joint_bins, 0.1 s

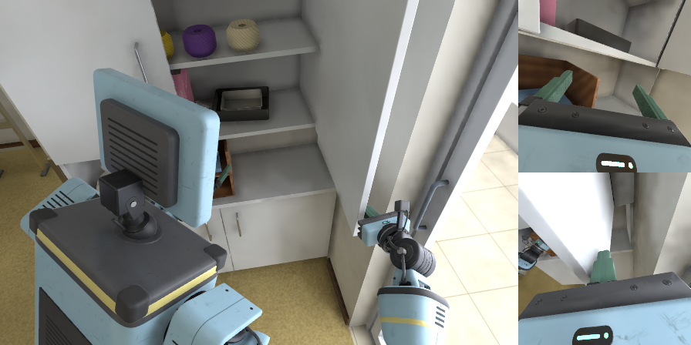R joints 81 79 -40 105 -48 43 -46, 557 -331 397, 58 76 -29, 79 -61 -2, 0. L joints 37 32 -32 127 -53 -52 -110, 550 230 272, 97 10 20, 10 -99 0, 110. Torso joints 377. Camera -34 -489 1108, 54 46 -70, 60 -79 -6

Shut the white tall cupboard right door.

129 126 127 139 125 126 134 0 128 128 128 128 128 128 128 255 128
